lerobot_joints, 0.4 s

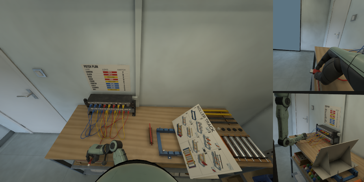R joints -27 -10 100 56 -70 -42, 303 348 33, -37 40 -84, 41 88 25, 0, tips 17 42 148, 23 69 150, 8 52 80, -14 49 72. Torso joints 763. Base. Head 0 41. Camera 114 0 901, 75 0 -66, 0 -100 0
{"j1.pos": -27.3, "j2.pos": -9.8, "j3.pos": 100.1, "j4.pos": 56.3, "j5.pos": -70.0, "j6.pos": -41.8, "grip.pos": 0, "thumb_x.pos": 16.6, "thumb_y.pos": 41.5, "thumb_z.pos": 147.9, "index_x.pos": 22.7, "index_y.pos": 68.9, "index_z.pos": 150.2, "middle_x.pos": 7.8, "middle_y.pos": 52.4, "middle_z.pos": 80.2, "ring_x.pos": -13.5, "ring_y.pos": 49.3, "ring_z.pos": 71.6, "t1.pos": 763.4, "forward.pos": 0.0, "left.pos": 0.0, "turn_left.pos": 0.0, "pan.pos": 0.2, "tilt.pos": 41.4}

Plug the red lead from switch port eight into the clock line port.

{"j1.pos": -28.8, "j2.pos": -7.0, "j3.pos": 103.6, "j4.pos": 46.6, "j5.pos": -76.4, "j6.pos": -22.0, "grip.pos": 0, "thumb_x.pos": 25.6, "thumb_y.pos": 75.5, "thumb_z.pos": 133.9, "index_x.pos": 27.7, "index_y.pos": 35.7, "index_z.pos": 134.0, "middle_x.pos": 7.8, "middle_y.pos": 53.4, "middle_z.pos": 76.2, "ring_x.pos": -13.5, "ring_y.pos": 50.5, "ring_z.pos": 67.9, "t1.pos": 763.4, "forward.pos": 0.1, "left.pos": 0.0, "turn_left.pos": 0.0, "pan.pos": 0.2, "tilt.pos": 41.4}
